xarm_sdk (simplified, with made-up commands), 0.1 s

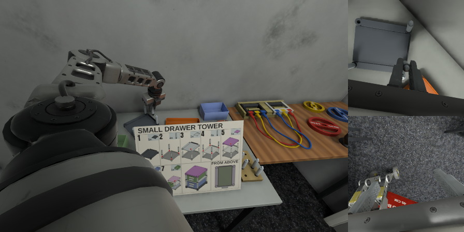R 359 -428 353, 0 0 -100, 0 -100 0, 110. L 341 665 122, -3 34 -94, 100 6 -1, 13. Base. Head 56 40. Camera 88 71 593, 43 63 -64, 83 -56 0
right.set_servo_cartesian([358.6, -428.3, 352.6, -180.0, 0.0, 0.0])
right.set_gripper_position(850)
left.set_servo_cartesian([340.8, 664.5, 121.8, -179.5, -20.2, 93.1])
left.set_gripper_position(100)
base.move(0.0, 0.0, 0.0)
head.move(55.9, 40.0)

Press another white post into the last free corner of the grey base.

right.set_servo_cartesian([358.5, -428.4, 352.6, -180.0, 0.0, 0.0])
left.set_servo_cartesian([282.4, 694.2, 108.8, -179.8, -20.6, 92.7])
left.set_gripper_position(0)
head.move(55.8, 39.9)
